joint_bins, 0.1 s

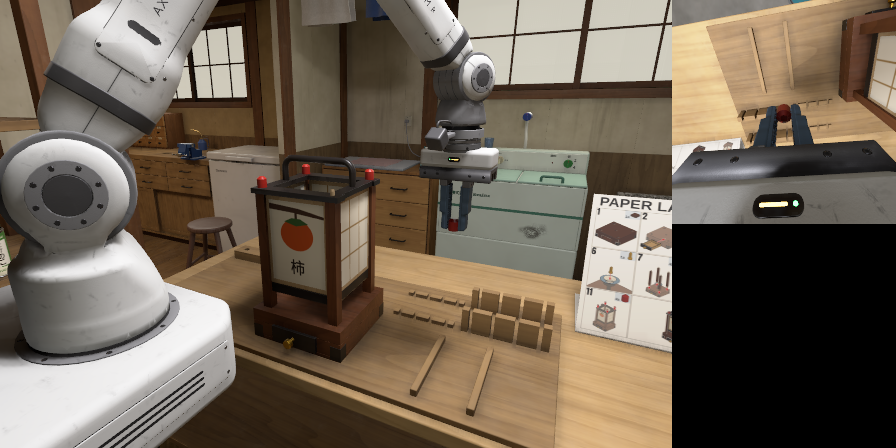R joints 34 29 105 0 46 -31, 491 -291 278, 1 -1 -100, 5 100 -1, 17. Torso joints 588. Base. Camera -166 -444 482, 83 48 -30, 50 -87 -2

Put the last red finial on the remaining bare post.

123 115 135 128 135 133 0 128 128 128 128
